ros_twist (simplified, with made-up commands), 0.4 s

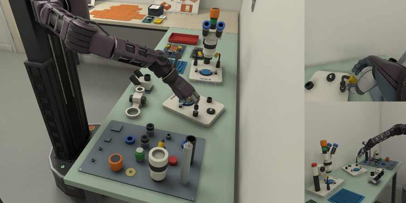R 665 -197 122, 31 43 -85, 77 -63 -4, 30, tips 13 18 104, 20 61 105, 6 61 105, -8 34 55, -19 34 48. Base. Camera 732 -965 651, -23 78 -59, 96 28 0

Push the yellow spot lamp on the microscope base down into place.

twist: {linear: {x: 0.000, y: 0.000, z: 0.053}, angular: {x: 0.00, y: 0.00, z: 0.00}}
gripper: {position: 0.030}
thumb: {thumb_x: 0.000, thumb_y: 0.000, thumb_z: 0.000}
index: {index_x: 0.000, index_y: 0.000, index_z: 0.000}
middle: {middle_x: 0.000, middle_y: 0.000, middle_z: 0.000}
ring: {ring_x: 0.000, ring_y: 0.000, ring_z: 0.000}
little: {little_x: 0.000, little_y: 0.000, little_z: 0.003}
cmd_vel: {linear: {x: 0.000, y: 0.000}, angular: {z: 0.000}}
